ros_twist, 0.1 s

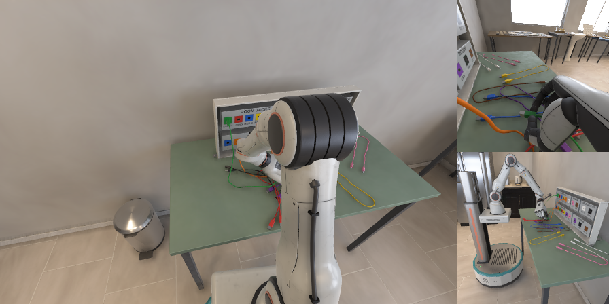R 567 -162 45, 42 -26 -87, -50 -87 2, 0, tips 24 51 154, 27 79 157, 9 65 89, -15 62 79, -32 60 72. Base. Camera 23 148 731, 71 -7 -70, -10 -100 0

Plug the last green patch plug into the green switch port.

twist: {linear: {x: 0.000, y: 0.053, z: 0.007}, angular: {x: -0.04, y: 0.01, z: 0.22}}
gripper: {position: 0.000}
thumb: {thumb_x: 0.000, thumb_y: 0.000, thumb_z: 0.000}
index: {index_x: 0.000, index_y: 0.000, index_z: 0.000}
middle: {middle_x: 0.000, middle_y: 0.000, middle_z: 0.000}
ring: {ring_x: 0.000, ring_y: 0.000, ring_z: 0.000}
little: {little_x: 0.000, little_y: 0.000, little_z: 0.000}
cmd_vel: {linear: {x: 0.000, y: 0.000}, angular: {z: 0.00}}
